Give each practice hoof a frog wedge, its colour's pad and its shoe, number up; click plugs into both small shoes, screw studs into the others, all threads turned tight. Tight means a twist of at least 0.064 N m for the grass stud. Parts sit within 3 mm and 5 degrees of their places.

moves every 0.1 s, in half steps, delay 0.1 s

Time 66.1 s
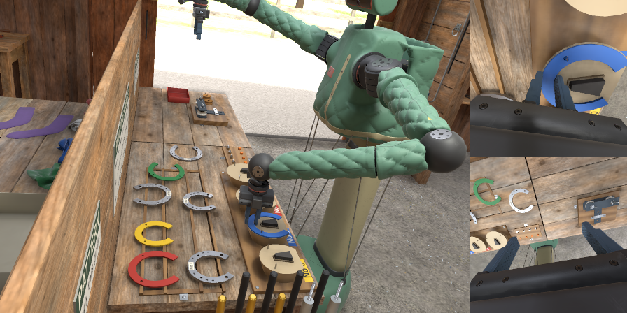C526 R465578700500600500480500598110e530542808 L541691508500600499600500500031e653588474

hold
L501492503
L495468502500504500500
L480446503500512500508
L436450503500536500500
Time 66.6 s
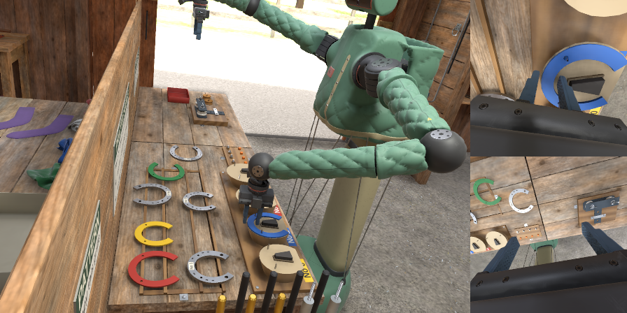C526 R465578700500600500480500598110e530542808 L540690508501600499600499499033e654588474

L393474504500560500500e394522511
L367500505500574500500
L361514503500578500500
L367524503500576500500
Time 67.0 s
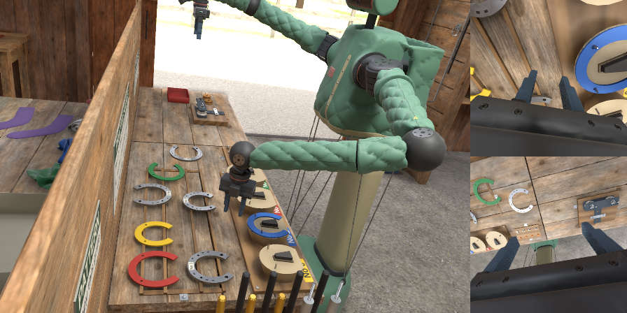C526 R465578700500600500480500598110e530542808 L521684508500600500593500462041e637590476

L365524504499578502500e362534544
L369522503499576502500
L369522503499576502500
L369524505499576502500
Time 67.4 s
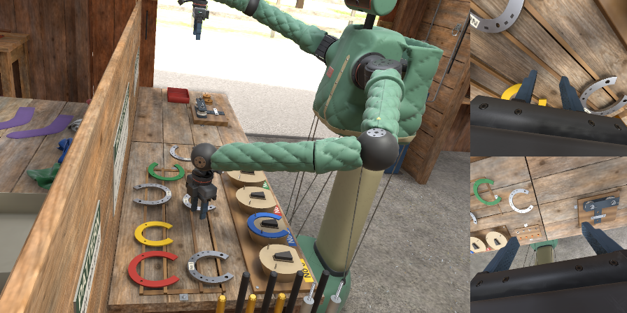C526 R464579700500600500480500598110e530542808 L492690508501600500558500419041e612597484

L374526503499572502500
L402526502499556502500
L439524501499536502500
L474514500499518502500
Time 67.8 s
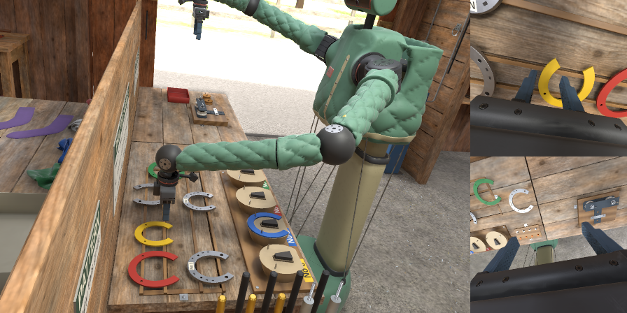C526 R465578700500600500480500598110e530541808 L469695509501600501516500401041e588603496

hold
hold
L504496500499500502500
L502500501
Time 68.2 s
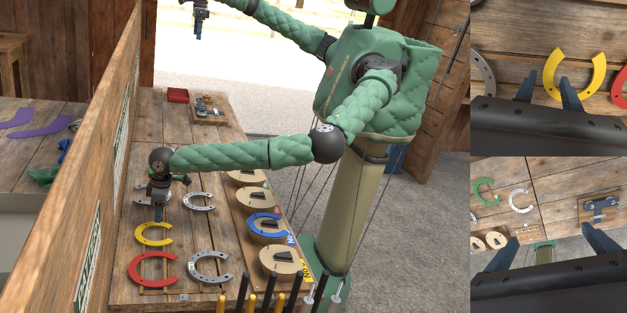C526 R465578700500600500480500598110e530541809 L463698509500600500505500400041e585604499

L500512500
L501526503500502500500
L504530501
L504524501
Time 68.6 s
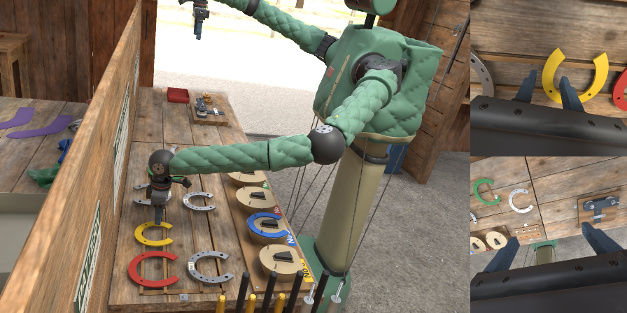C526 R464578700500600500480500598110e530542808 L463701509500600500504500400041e584606500

L504512501
hold
L504496501
L504496501500500500478
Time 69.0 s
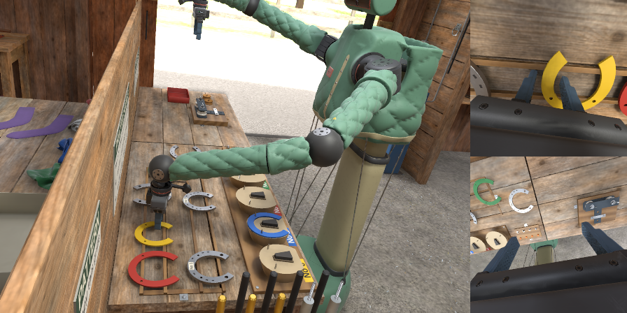C526 R465578700500600500480500598110e530541808 L463705509500600500503500400041e584608500

hold
hold
hold
hold
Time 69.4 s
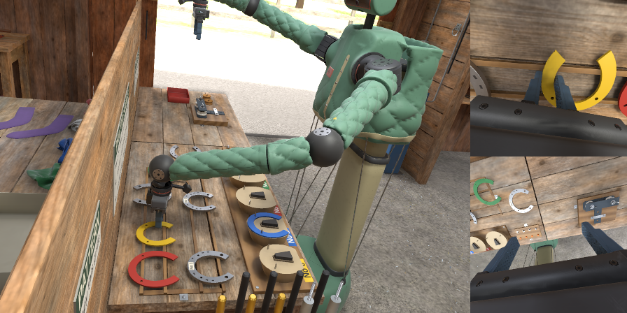C526 R465578700500600500480500598110e530541808 L463705509500600500503500400024e584608500

L502496501497500501493
hold
L502496501500500500504
hold
L501496503
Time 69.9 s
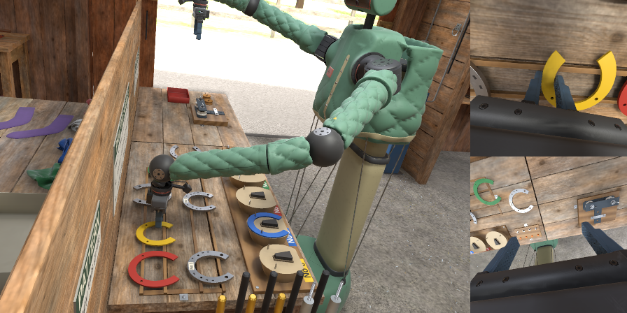C526 R465578700500600500480500598110e530541808 L463705509500600500503500400023e584607500

hold
hold
hold
L512470498
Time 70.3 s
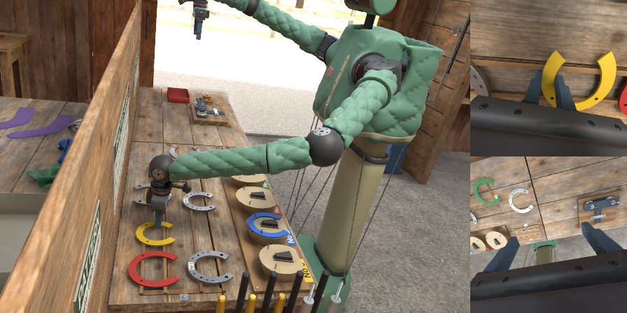C526 R465578700500600500480500598110e530541808 L463705509500600500503500400024e584608500

L526446495e507476488
L563440482
L601452474500502500500
L626462465
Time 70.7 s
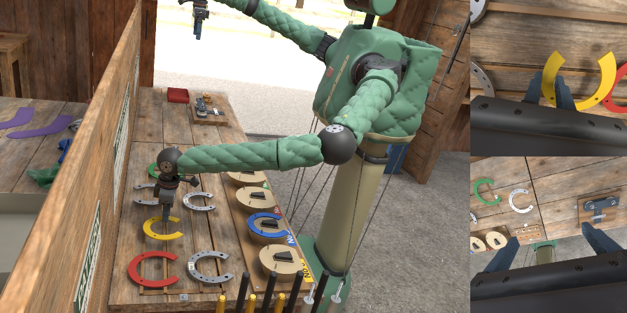C526 R464579700500600500480500598110e530542808 L472696506500600499504499400024e591602495

L633468465503504499500
L631470464
L631470464501502498500
L630470466501502498500
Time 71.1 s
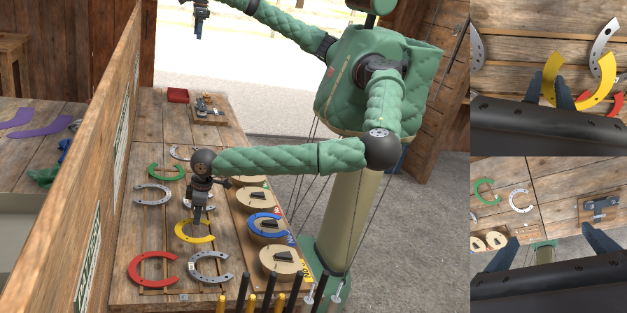C526 R465578700500600500480500598110e530542808 L499689499499600500501500400024e616596482

L632470467e608468472
L632472467500502500500e606464478
L631474464500504500500
L635482464
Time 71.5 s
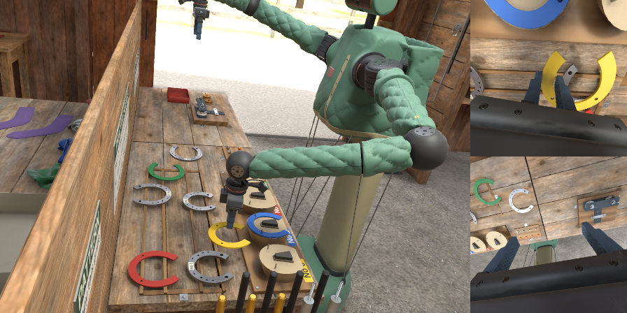C526 R465578700500600500480500598110e530542808 L525684492499600500500500400024e642588475

L633488465501502498500
L630494466501502498500
L623496467
L591506478500502500500
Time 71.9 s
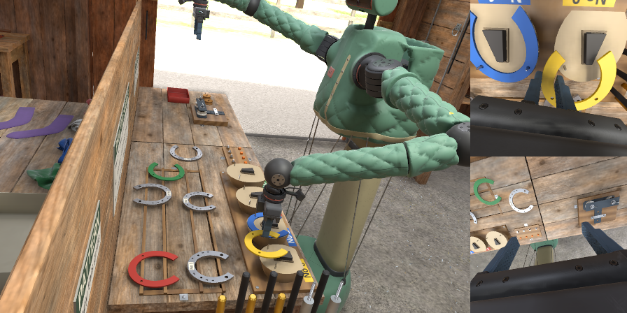C526 R465578700500600500480500598110e530542808 L553682484500600501498501400024e668580474

L560514485
L527512496
L509502499
hold
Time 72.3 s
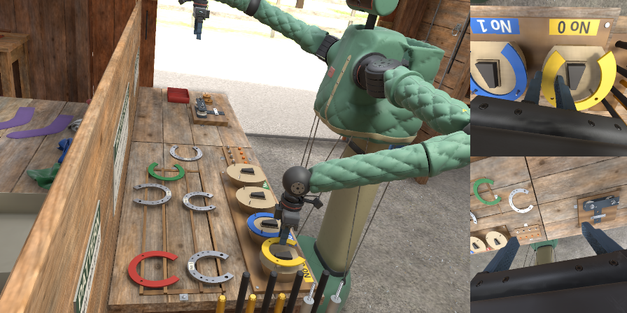C526 R465578700500600500480500598110e530542808 L564685481500600501497501400024e679577475

L502494501500500500500
L501496503
L501508503
L501520503
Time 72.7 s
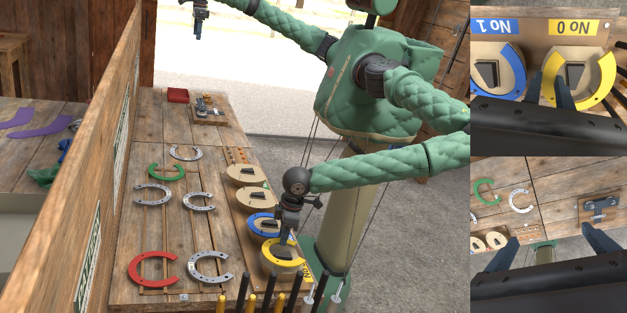C526 R465578700500600500480500598110e530542808 L563685481500600501497501400024e679576475

L501526503
L501526503
L503514503
L503502503
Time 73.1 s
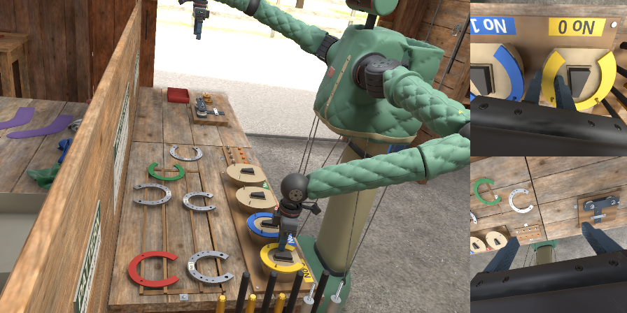C526 R465578700500600500480500598110e530542808 L563691481500600501497501400024e677578475

hold
hold
L502496501500500500510
hold
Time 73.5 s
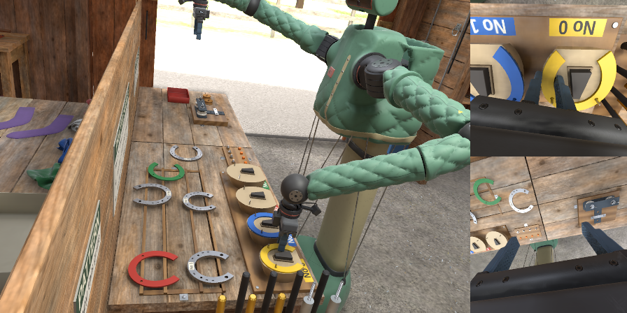C526 R465578700500600500480500598110e530542808 L564691481500600501497501400024e677578475

hold
hold
L499492502
L493470501
L478448502500500500507
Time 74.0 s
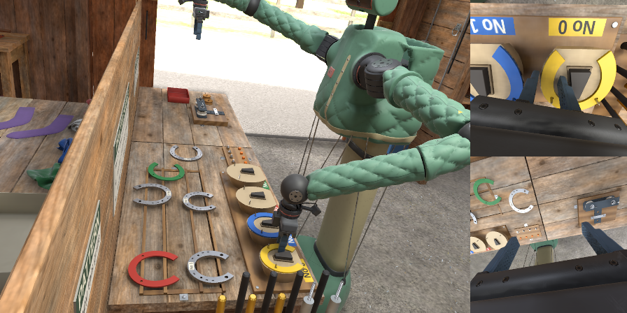C526 R465578700500600500480500598110e530542808 L563691481500600501497501400034e677578475

L434450497500498500500
L391472493
L366494491500496500500e369544495
L363508488e357538501
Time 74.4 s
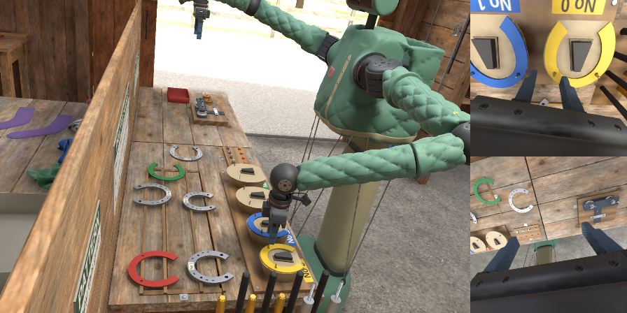C526 R465578701500600500480500598110e530542808 L550683480500600501498501400041e668581474

L365514487497496501500e361538509
L366516489497496501500
L368520490497496501500
L368520490497496501500
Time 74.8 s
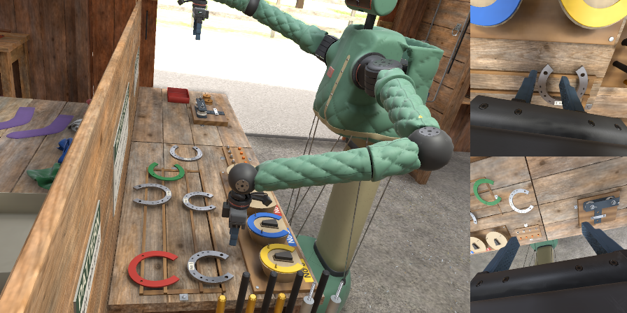C526 R464579700500600500480500598110e530542808 L521686477501600501501501400041e642588475

L368522490497496501500
L366524491497496501500e348540555
L368524490497496501500e348538566
L375520489e349538575
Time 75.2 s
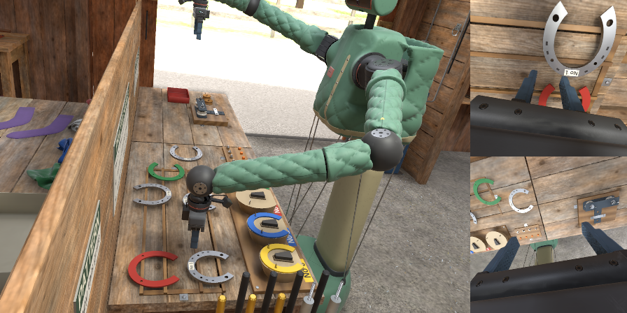C526 R465578700500600500480500598110e530542808 L492692474501600501504501400041e613597483

L406522492497498501500
L441520496
L475512497
hold
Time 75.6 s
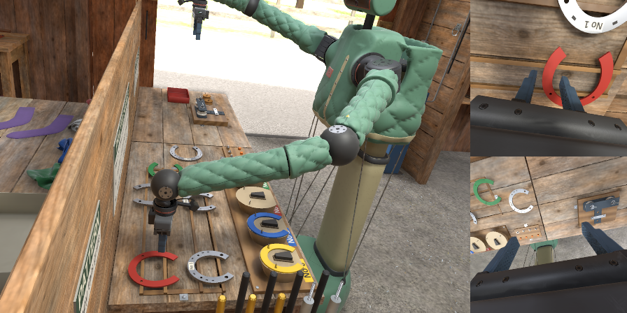C526 R464579700500600500480500598110e530542808 L471697472501600501505501400041e591602494

L504498500499498502500
L504498501
hold
hold
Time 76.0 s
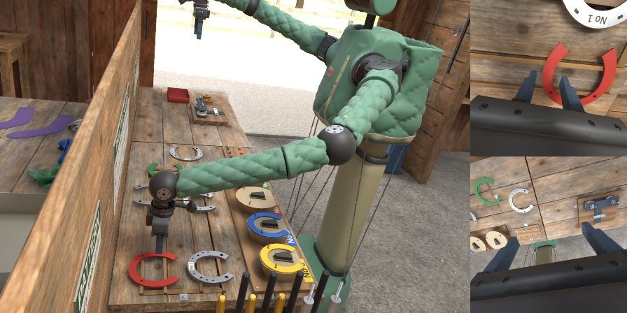C526 R465578700500600500480500598110e530542808 L471698472500600500506500400041e590603495

hold
L504510501500502500500
L506522502
L506528502500502500500
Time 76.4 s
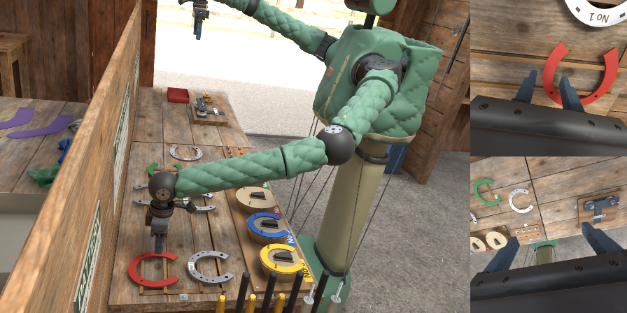C526 R464578700500600500480500598110e530542808 L470699472500600500505500400041e590603495

L503524503
L501514503
L501502503
hold
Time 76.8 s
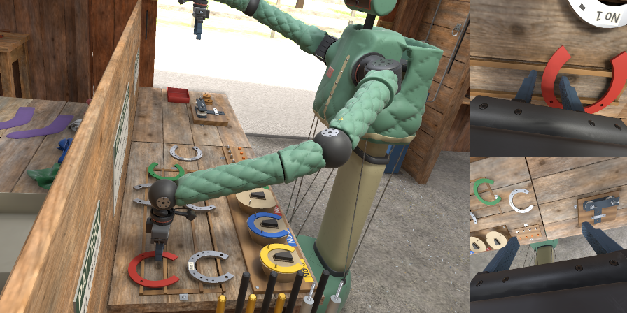C526 R465578700500600500480500598110e530542808 L471705472500600500505500400041e589606497

L503494503499502502478
hold
L504496501500500500500
hold
